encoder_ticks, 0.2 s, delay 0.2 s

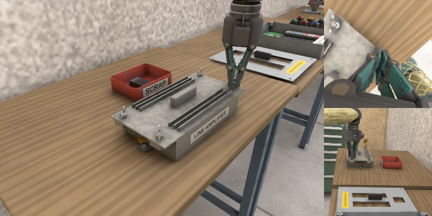R joints 137 63 55 119 -69 -88 127, 604 -332 87, 0 0 -100, -98 -21 0, 3. Torso joints 452. Camera 466 253 352, 44 -73 -52, -86 -51 -1
3610,2766,2677,3398,1268,1042,3488,3,452

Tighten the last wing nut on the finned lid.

3611,2766,2675,3398,1268,1042,3504,28,452
